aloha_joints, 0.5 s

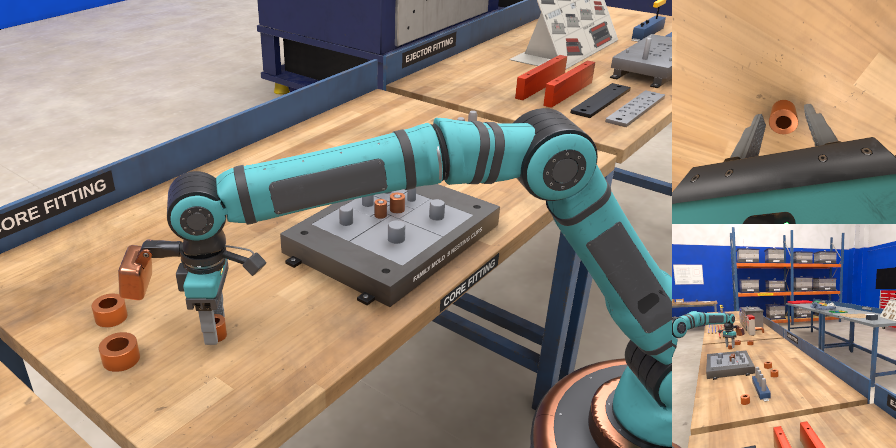R joints -51 29 68 0 83 12, 612 687 885, 0 0 -100, -63 77 0, 55. Camera -150 1231 1619, 57 -64 -51, -75 -66 -2
[-0.895, 0.506, 1.191, -0.003, 1.444, 0.211, 0.50]

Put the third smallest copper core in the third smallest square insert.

[-0.894, 0.501, 1.185, -0.003, 1.453, 0.209, 0.21]
